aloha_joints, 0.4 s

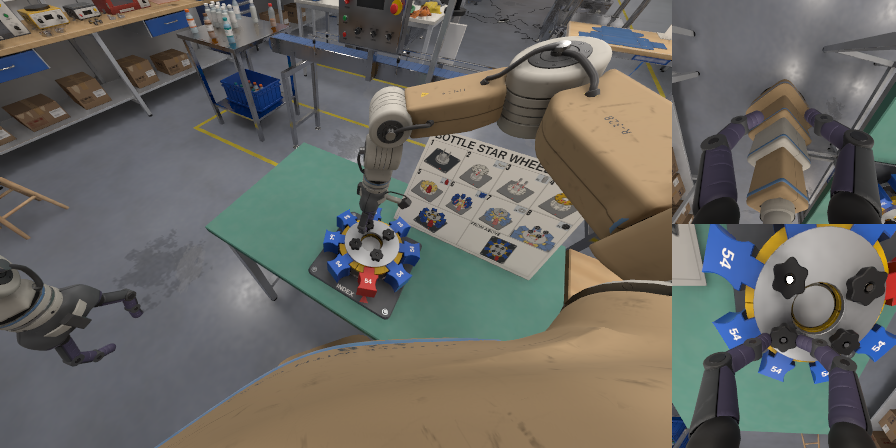R joints 94 24 -111 91 -70 3 24, 410 -213 113, 0 0 -100, -69 72 0, 25, tips 0 -22 145, 0 20 146. L joints 107 58 -117 130 -74 -2 -55, 290 347 153, 0 0 -100, 83 -56 0, 47, tips 0 32 146, 0 -32 146. Torso joints 582. Base. Head -17 54. Camera 89 -20 621, 55 -17 -82, -30 -95 0
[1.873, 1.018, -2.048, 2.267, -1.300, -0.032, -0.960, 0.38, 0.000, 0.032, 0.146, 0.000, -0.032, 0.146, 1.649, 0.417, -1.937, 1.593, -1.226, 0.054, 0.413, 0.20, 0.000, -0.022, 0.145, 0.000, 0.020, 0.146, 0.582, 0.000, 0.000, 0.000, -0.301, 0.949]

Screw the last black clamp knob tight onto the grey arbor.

[1.865, 1.023, -2.035, 2.270, -1.309, -0.032, -0.960, 0.38, 0.000, 0.032, 0.146, 0.000, -0.032, 0.146, 1.646, 0.426, -1.926, 1.592, -1.239, 0.057, 1.288, 0.08, 0.000, 0.011, 0.128, 0.000, -0.025, 0.117, 0.582, 0.000, 0.000, 0.000, -0.299, 0.950]
